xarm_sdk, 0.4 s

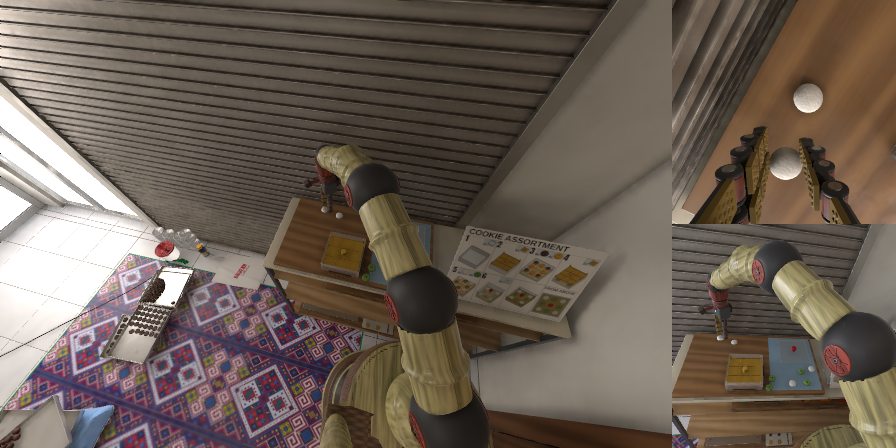R 711 330 85, -1 0 -100, -88 -47 1, 29. Base. Camera 40 185 944, 55 9 -83, 15 -99 -1
arm.set_servo_cartesian([710.5, 329.7, 84.7, 179.7, 0.1, -61.7])
arm.set_gripper_position(187)
base.move(0.0, 0.0, 0.0)

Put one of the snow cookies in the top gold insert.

arm.set_servo_cartesian([624.1, 307.2, 123.6, 179.6, 1.2, -61.7])
arm.set_gripper_position(163)
base.move(0.1, 0.1, 0.0)
